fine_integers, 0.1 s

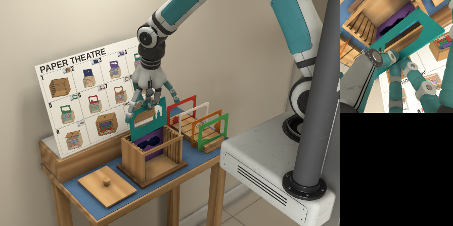R 548 158 1043, 13 -1 -99, 99 2 13, 1, tips 0 -7 147, 93 -30 143, 5 6 150, -7 7 148, -94 -31 143. Base. Camera -448 849 1757, 67 -53 -52, -61 -79 1
54760,15847,104304,21267,21684,1313,56,0,-744,14662,9316,-3045,14270,546,566,14979,-680,667,14789,-9368,-3066,14312,0,0,0

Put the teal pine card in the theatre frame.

54789,16008,103353,21258,21685,1334,0,0,-214,14295,9327,-3039,14262,-149,-311,14392,-180,213,14389,-9357,-3071,14319,-1,8,2
